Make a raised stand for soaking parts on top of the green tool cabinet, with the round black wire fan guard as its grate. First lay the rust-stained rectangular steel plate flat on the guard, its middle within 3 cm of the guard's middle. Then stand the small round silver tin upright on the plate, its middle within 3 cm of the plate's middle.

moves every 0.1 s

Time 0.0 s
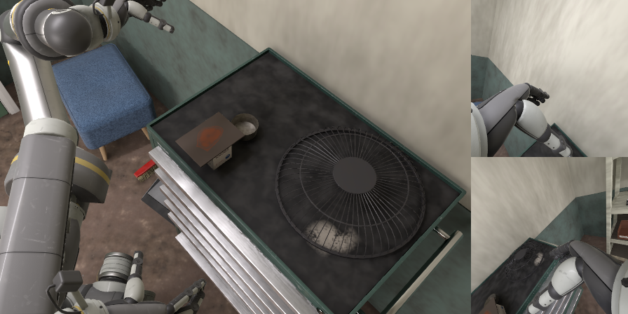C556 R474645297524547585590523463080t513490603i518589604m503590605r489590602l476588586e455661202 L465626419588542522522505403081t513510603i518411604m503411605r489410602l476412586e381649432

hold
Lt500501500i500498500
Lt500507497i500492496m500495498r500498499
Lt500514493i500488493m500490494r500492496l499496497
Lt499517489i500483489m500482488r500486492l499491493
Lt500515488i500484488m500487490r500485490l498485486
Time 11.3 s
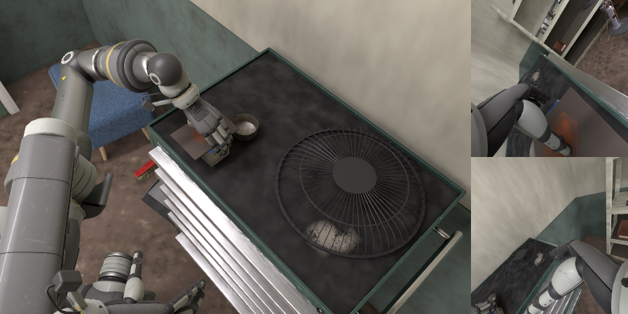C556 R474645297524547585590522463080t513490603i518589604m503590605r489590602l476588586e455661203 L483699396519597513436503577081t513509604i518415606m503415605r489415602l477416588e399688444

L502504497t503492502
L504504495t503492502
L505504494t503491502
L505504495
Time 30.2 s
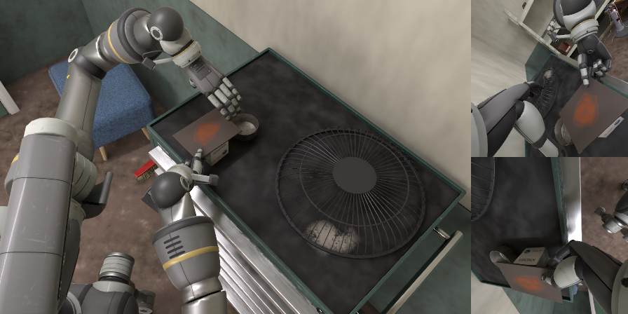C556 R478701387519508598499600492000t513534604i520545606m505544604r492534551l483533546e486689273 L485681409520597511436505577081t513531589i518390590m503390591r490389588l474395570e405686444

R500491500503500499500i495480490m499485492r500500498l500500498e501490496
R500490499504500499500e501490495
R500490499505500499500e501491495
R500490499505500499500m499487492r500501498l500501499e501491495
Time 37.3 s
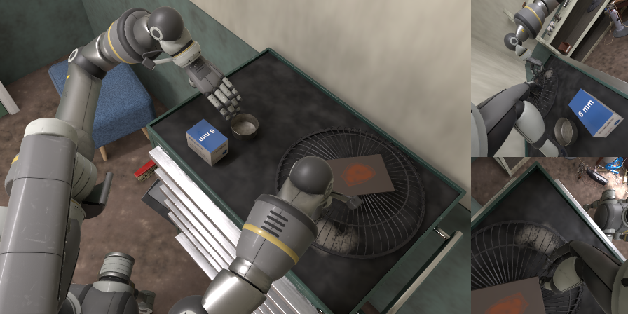C556 R549697353558558556458581459012t513527604i520552605m505552605r491534556l482532549e483667282 L485681409520597511436505577081t513531589i518390590m503390591r490389588l474395570e405686444

R497493497 L503502501502501499500
R492486492e500486486 L507505501504502498500
R486480483e500479472 L509506501505503497500
R482476474500502500500e500480462 L510506501506503496500
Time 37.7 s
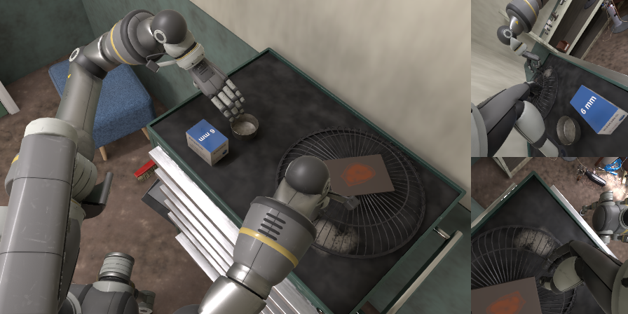C556 R545692349558558556458581459012t513527604i520552605m505552605r491534556l482533550e483662276 L488683410523596515438503578081t513531589i518390590m503390591r490389588l474395570e406685444

R480479465501504499500e500485453 L510507501506503496500
R480483460502505498500 L511507501506503496500
R480485457502506498500 L511507501506503496500
R481486457502506498500 L510507502506503497500
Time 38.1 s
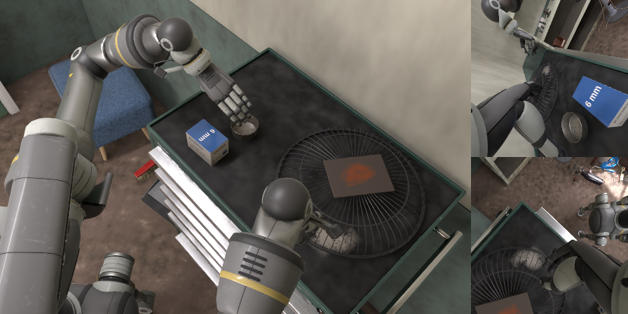C556 R537684332564555553458583464012t513527604i520551605m505552605r491534556l482533550e481656254 L493686410530593522442499581081t513531589i518390590m503390591r490389588l474395570e407685444

R481487457502506498500e491499454 L510507502506503497500
R481487457502507499500 L510507502506503496500
R483488459501507499500 L511507502506503496500
R484488464501505498500 L510507502506503497500
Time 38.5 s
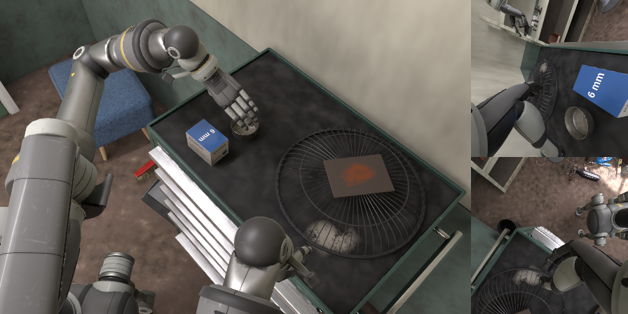C556 R528678313571552548457586471012t513527604i520551605m505552605r491534556l482533550e476655234 L498689411536589529446495584081t513531589i518390590m503390591r490389588l474395570e408684444

R488492473501504499500 L509506502505503497500
R493495482 L508505501504502497500
R497497492500501500500 L505503501
hold
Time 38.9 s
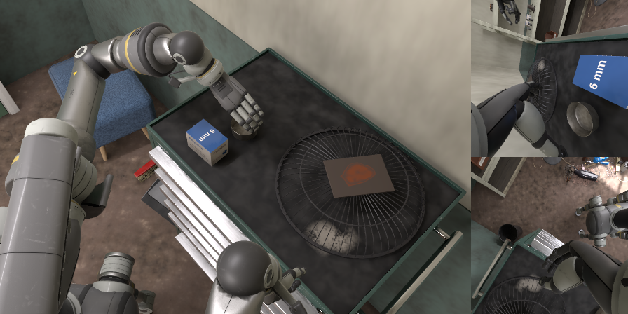C556 R525675305574550545457587474012t513527604i520551605m505552605r491534556l482533550e472655226 L501691412540586533448492585081t513531589i518390590m503390591r490389588l474395570e409684444

hold
R500500500
L500501500t500499502i500502502m500501502r500502502l500501501
L501507501t500495505i500505505m500505505r500506505l501503505
L503516503t500492507i500508507m500508507r500509507l502506507
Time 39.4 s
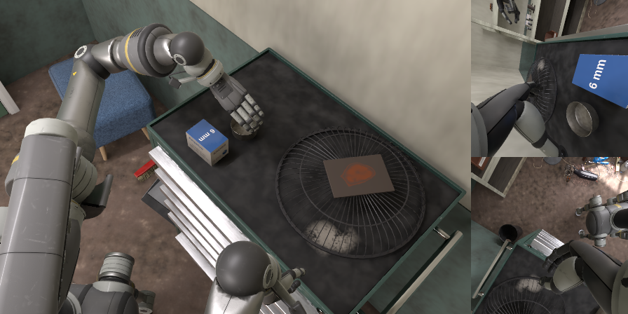C556 R525675304574550545457586474012t513527604i520551605m505552605r491534556l482533550e472655226 L501692412540586533448492585081t513530591i518392591m503391592r490391590l474396571e408684444

L505526504t500489508i500510508m500511508r500511508l502508509
L506532505i500507505m500506504r500506504l501508508
L505532505t500494503i500507504m500506503r500506504l501503503e494506500
L503528503i500503501m500501500l500503502
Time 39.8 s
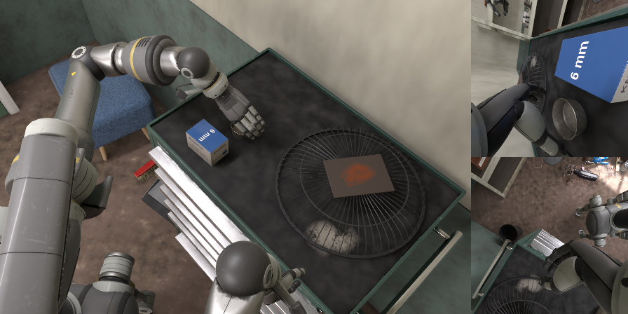C556 R525675304574550545457586474012t513527604i520551605m505552605r491534556l482533550e472655226 L503705414540586533448492585081t513519599i518402599m503400599r490401597l476404580e405686444

L502521502t500500499i500507503m500504502
L501516502501501500500t500506497i500501501m500500501l500501500
L501509501t500502499m500502501l500500501
L500503500500500500500t500497502m501500500
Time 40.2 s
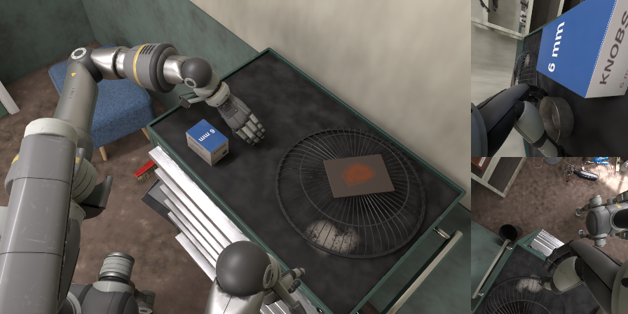C556 R525675304574550545457586474012t513527604i520551605m505552605r491534556l482533550e472655226 L504712415540585533448491585081t513522597i518405601m503402601r490403599l476406581e404686444

Lt500485506i500506502m500504501
Lt500499500i500500499m500501501
Lt500500501i500501500m500502502r500502501l500502501
Lt500500501i500501502m500504503r500505503l500505504
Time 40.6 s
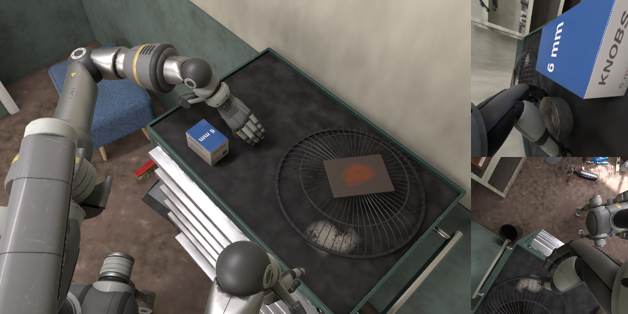C556 R525675304574550545457586474012t513527604i520551605m505552605r491534556l482533550e472655226 L504712415540585533448491585081t513516600i518406601m503404602r490404599l476406582e404686444

Lt500494503i500506504m500508503r500508503l500507505
Lt500490504i500510504m500510503r500510503l500508505
Lt500489502i500512502m500511501r500511501l500509505
Lt500490502i500510501m500510501r500510500l500508504
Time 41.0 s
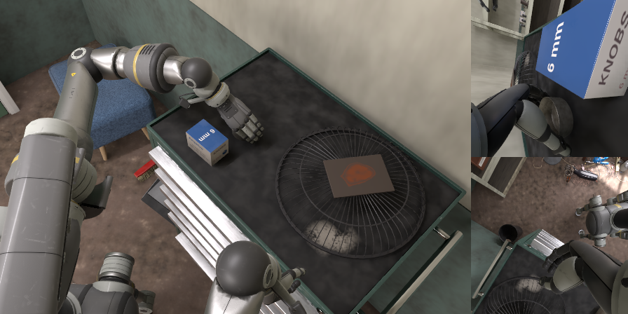C556 R525675304574550545457586474012t513527604i520551605m505552605r491534556l482533550e472655226 L504712415540585533448491585079t513507604i518416605m504415605r490415602l477415588e404686444

Lt500493500i500509500m500510500r500510500l500504502
Lt500495500i500509500m500511500r500510500l500503501
Lt500496500i500505500m500505500r500506500l500504502
Lt500493501i500502500m500499500r500504500l500506502
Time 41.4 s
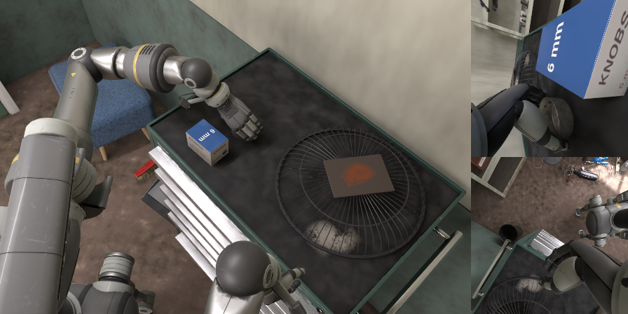C556 R525675304574550545457586474012t513527604i520551605m505552605r491534556l482533550e472655226 L504712415540585533448491585066t513503604i518424605m503425605r490426602l477421590e404686444

Lt500486502i500503501m500499500
Lt500482501i500506501m500502500
Lt500484501i499508501m500504500r500502500
Li499510500m500506499r500503500
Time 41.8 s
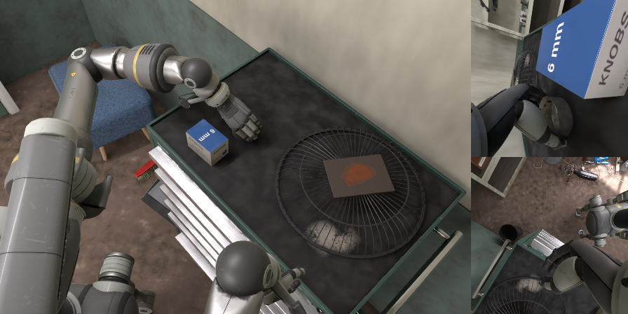C556 R525675304574550545457586474012t513527604i520551605m505552605r491534556l482533550e472655226 L504712415540585533448491585064t513498605i518422606m503422606r490425602l477426592e404686444

Lt500487500
Li500510500
Lt499486500
L500499500
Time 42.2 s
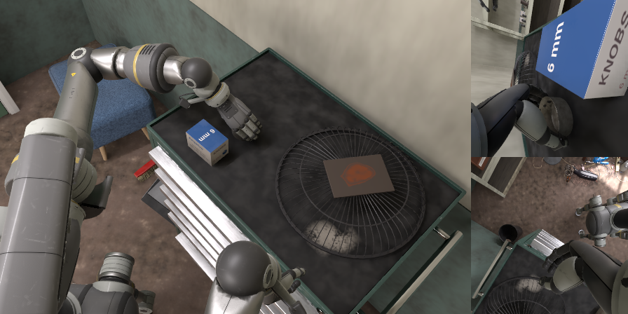C556 R525675304574550545457586474012t513527604i520551605m505552605r491534556l482533550e472655226 L504712415540585533448491585063t513499605i518423605m503423605r490426602l477426592e404686444

L500491500
L501482500
L501471500
L500465500
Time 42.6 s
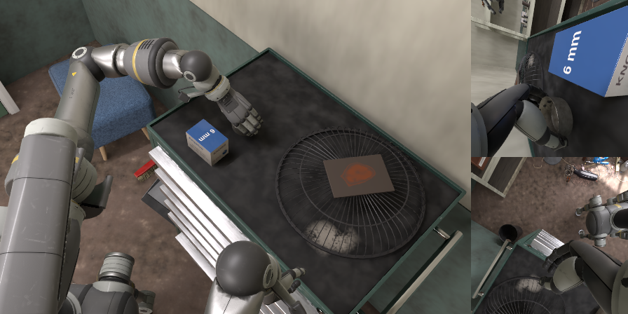C556 R525675304574550545457586474012t513527604i520551605m505552605r491534556l482533550e472655226 L504705415540585533448491585063t513499605i518423605m503423605r490426602l477426592e406685444

L500469500
L500479500
L500490500
L500497500
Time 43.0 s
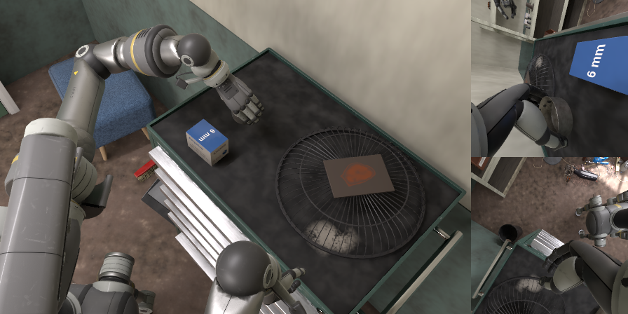C556 R525675304574550545457586474012t513527604i520551605m505552605r491534556l482533550e472655226 L504695415540585533448491585063t513499605i518423605m503423605r490426602l477426592e409684444

hold
hold
L507499495
L515498489500501500500
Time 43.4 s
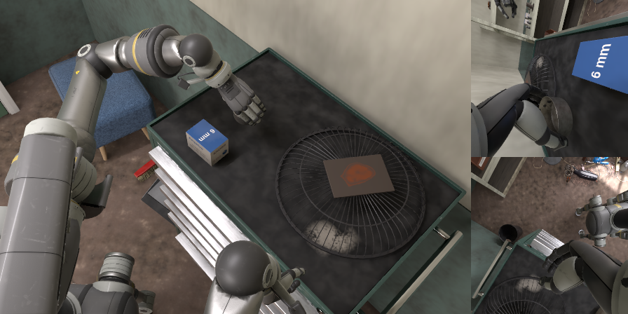C556 R524675305574550545457586474012t513527604i520551605m505552605r491534556l482533550e472655226 L506694413540585533448491585063t513499605i518423605m503423605r490426602l477426592e411683444

L525497483500503500500
L533496478500503500500
L538496474500504500500
L541495472500504500500e543485491
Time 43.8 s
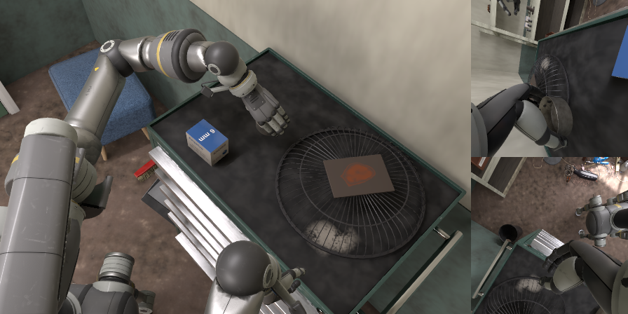C556 R525675304574550545457586474012t513527604i520551605m505552605r491534556l482533550e472655226 L521693403542586531453491588063t513499605i518423605m503423605r490426602l477426592e426679443

L541495472500504500500e544485487
L541494472500504499500e543485484
L541496471500504499500
L541494471500504499500
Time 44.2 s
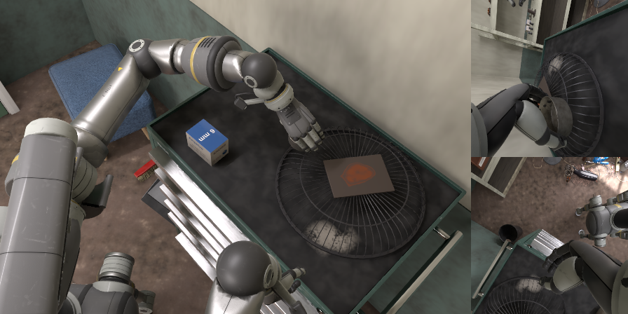C556 R525675304574550545457586474012t513527604i520551605m505552605r491534556l482533550e472655226 L540691390544586528459491591063t513499605i518423605m503423605r490426602l477426592e445672436

L541495472500504500500
L541495472500504500500
L541495472500504499500e537490470
L540495473500504499500e535490467
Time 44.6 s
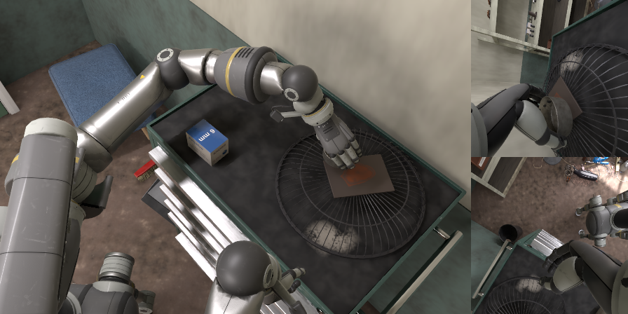C556 R525675304574550545457586474012t513527604i520551605m505552605r491534556l482533550e472655226 L558688378545586525464492593063t513499605i518423605m503423605r490426602l477426592e463668423

L535499476500504499500
L527507481501503500500
L516513489
L506514496
